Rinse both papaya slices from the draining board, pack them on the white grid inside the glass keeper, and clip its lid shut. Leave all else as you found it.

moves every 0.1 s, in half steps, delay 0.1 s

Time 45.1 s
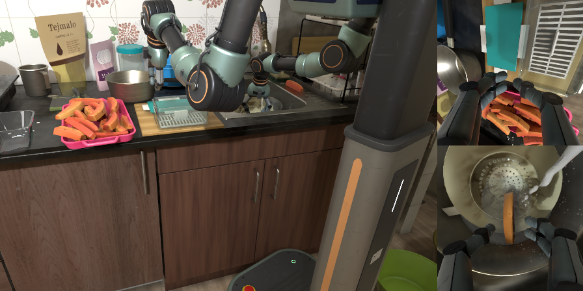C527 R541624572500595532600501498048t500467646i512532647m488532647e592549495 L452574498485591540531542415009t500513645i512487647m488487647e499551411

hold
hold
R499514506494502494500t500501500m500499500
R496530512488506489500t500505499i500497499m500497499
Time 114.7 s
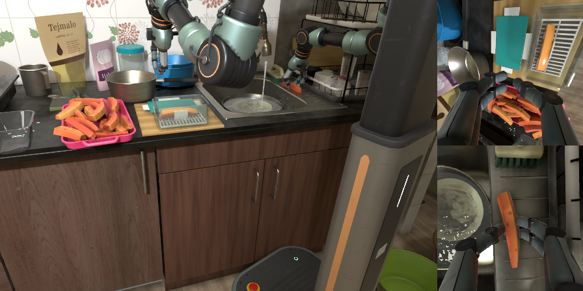C527 R582601598493594534594495533017t500485645i512517646m488520646e632537513 L455562499484591539533542416009t500513645i512487647m488487647e504538414

hold
hold
hold
hold
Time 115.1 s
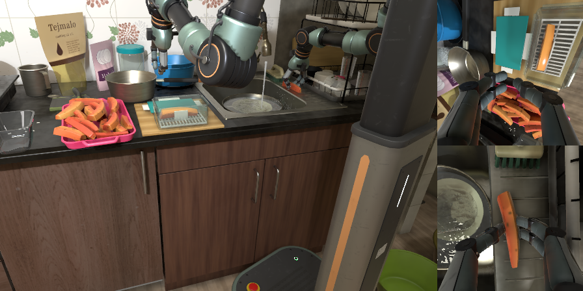C527 R582601598493594534594495533017t500485645i512517646m488520646e632537513 L455562499484591539533542416009t500513645i512487647m488487647e504538414

R501496498
R501492498
R500486500t500506498i500494498m500495499
R500480500t500505499i500496499m500496500
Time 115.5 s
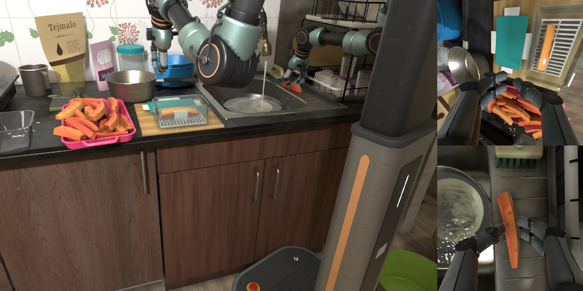C527 R582600598493594534594495533017t500485645i512517646m488520646e632537513 L455562499484591539533542416009t500513645i512487647m488487647e504538414

R501478498
R501484498t500505498
Rm500496499
hold
